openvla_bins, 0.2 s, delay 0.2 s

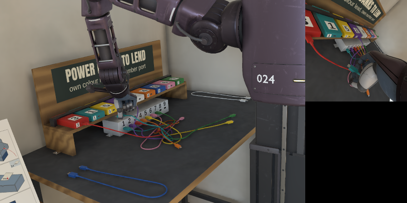R -95 57 1096, 9 95 29, 21 -30 93, 2, tips 16 28 90, 17 47 91, 5 38 52, -9 36 47, -18 35 43. Base. Camera 1322, -9 -95 -29

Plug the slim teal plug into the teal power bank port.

118 132 122 127 119 126 0 128 128 128 128 128 128 128 128 128 128 128 128 128 128 128 128 128 128
